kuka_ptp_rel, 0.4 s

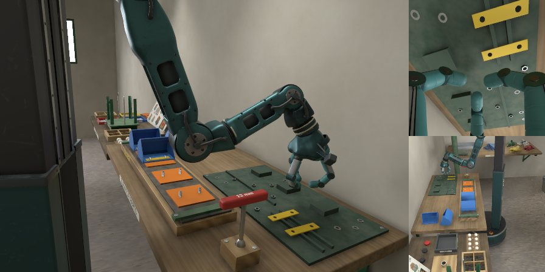R joints -7 14 104 -20 -84 -144, 505 30 940, 2 8 -100, -86 52 2, 27, tips 0 -25 137, 17 10 137, -17 10 137. Torso joints 768. Base. Camera 107 -558 1242, 20 95 -26, 98 -19 4

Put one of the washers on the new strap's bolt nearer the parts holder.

PTP_REL {A1 6.01, A2 14.46, A3 -29.47, A4 -8.40, A5 7.97, A6 13.61}
GRIP(11.8)
SET_thumb({thumb_x 0.0, thumb_y 4.3, thumb_z -2.4})
SET_index({index_x -5.1, index_y -3.2, index_z -3.1})
SET_middle({middle_x 5.0, middle_y -3.1, middle_z -3.1})
